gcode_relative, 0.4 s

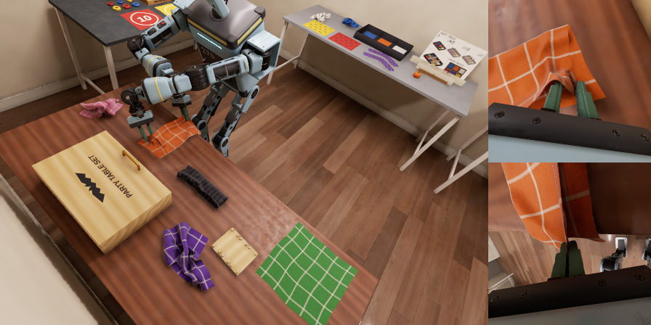R 389 90 15, 7 54 -84, 5 -84 -54, 2. L 626 92 26, 4 57 -82, 84 -47 -28, 23. Base. Camera 1123 880 1005, -57 -30 -76, -64 75 19

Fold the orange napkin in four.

T1 G91 G1 X0.1 Y-0.4 Z-0.2 A0.0 B0.0 C0.0 S4.5
T2 G91 G1 X2.5 Y0.1 Z0.2 A0.1 B-0.1 C-0.4 S44.4
